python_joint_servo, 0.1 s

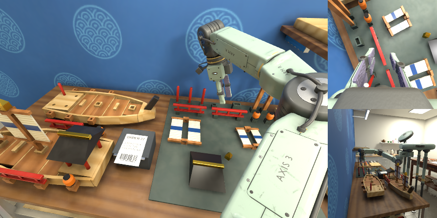R joints 21 114 -94 72 -82 110 -41, 801 76 129, 1 -39 -92, -100 2 -2, 40. Torso joints 620. Base. Head 29 40. Camera 231 41 499, 67 37 -65, 48 -88 0
arm.servo_j([0.369, 1.984, -1.643, 1.265, -1.433, 1.927, -0.711])
arm.gripper.move(0.040)
torso.move(0.620)
base.move(0.000, 0.000, 0.000)
head.move(0.501, 0.701)

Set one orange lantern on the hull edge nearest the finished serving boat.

arm.servo_j([0.369, 1.960, -1.720, 1.133, -1.494, 1.937, -0.777])
head.move(0.502, 0.700)
